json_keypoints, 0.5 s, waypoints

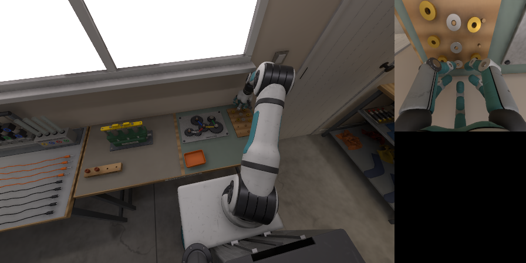R 687 -286 70, 18 0 -98, 83 54 16, 37, tips 0 -27 147, 25 -8 146, 16 22 146, -15 21 146, -25 -8 147. Base. Head -12 56. Camera 13 170 854, 54 -11 -83, -21 -98 0
{"arm": {"points": [665.0, -286.7, 187.6, 663.5, -301.6, 65.1, 711.0, -270.9, 74.2], "thumb": [0.0, -27.0, 147.1], "index": [25.4, -7.7, 146.2], "middle": [15.8, 21.9, 146.5], "ring": [-15.2, 21.0, 146.4], "little": [-25.2, -8.2, 146.7]}, "base": [0.0, 0.0, 0.000], "head": [-0.208, 0.978]}

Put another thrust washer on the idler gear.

{"arm": {"points": [666.3, -291.6, 183.4, 665.2, -307.7, 61.0, 712.8, -276.1, 70.1], "thumb": [0.0, -27.1, 147.0], "index": [25.8, -8.4, 146.6], "middle": [15.8, 22.7, 146.4], "ring": [-15.2, 21.2, 146.3], "little": [-25.9, -8.2, 146.7]}, "head": [-0.210, 0.978]}
